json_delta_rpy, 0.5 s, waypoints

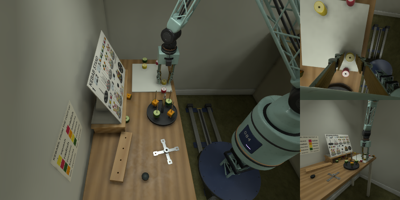R 457 -522 41, 0 0 -100, -98 22 0, 51. Base. Camera 821 286 874, -20 -61 -77, -96 26 5

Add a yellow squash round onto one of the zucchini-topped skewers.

{"arm": {"position": {"x": 0.2, "y": -0.1, "z": -2.5}, "rotation": {"roll": -0.1, "pitch": -0.1, "yaw": 0.0}, "grip": 0.06}, "base": {"forward": 0.1, "left": 0.2, "turn_left": 0.0}}
